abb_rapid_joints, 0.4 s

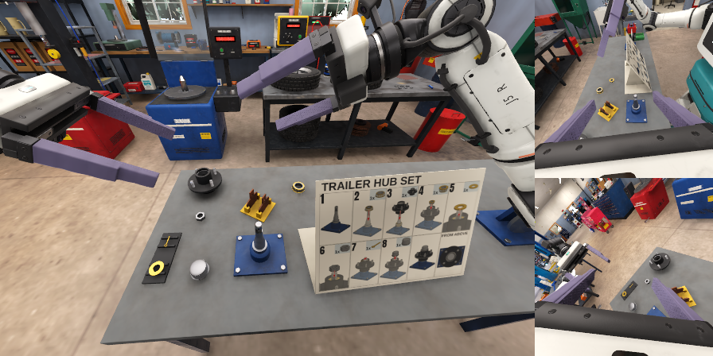R joints 77 40 -44 103 -75 69 35, 488 -18 1205, 20 86 -47, 53 -50 -68, 128. L joints 58 59 -22 109 -60 86 -30, 420 171 1163, 13 -81 -57, -99 -15 0, 128. Torso joints 360. Base. Camera 153 -4 1335, 74 -3 -67, -5 -100 0
T_ROB_R: MoveAbsJ [76.8,39.7,-44.0,102.8,-74.9,68.9,35.0], vmax, fine, tool0;
T_ROB_R: g_MoveTo 128.0;
T_ROB_L: MoveAbsJ [57.7,59.5,-22.1,109.3,-60.4,85.9,-30.5], vmax, fine, tool0;
T_ROB_L: g_MoveTo 128.0;
Set_torso [359.8];
Set_base [0.0,0.0,0.0];

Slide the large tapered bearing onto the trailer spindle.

T_ROB_R: MoveAbsJ [90.0,37.4,-64.8,97.5,-77.0,67.9,37.6], vmax, fine, tool0;
T_ROB_L: MoveAbsJ [57.3,59.6,-22.0,109.5,-60.4,85.7,-30.7], vmax, fine, tool0;
Set_torso [361.9];
